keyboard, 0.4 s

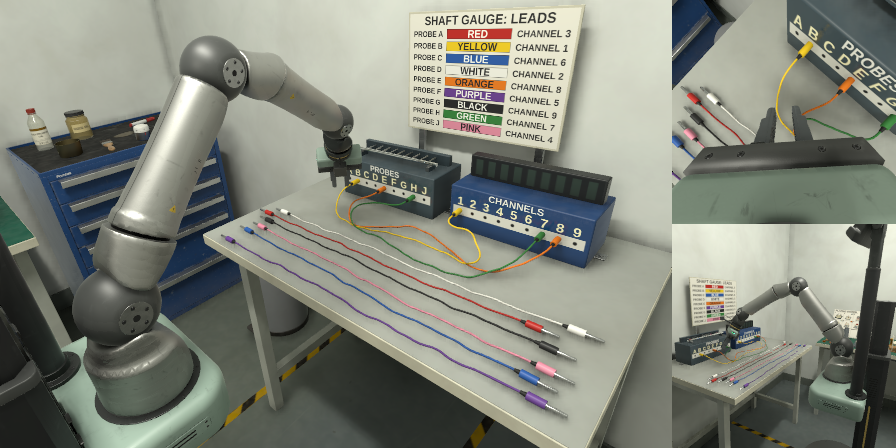R -21 445 1068, -2 87 50, 100 -1 5, 22. Base. Camera 557, -4 47 88, 100 7 0

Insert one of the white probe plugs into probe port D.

> a55 f2 w14 q15
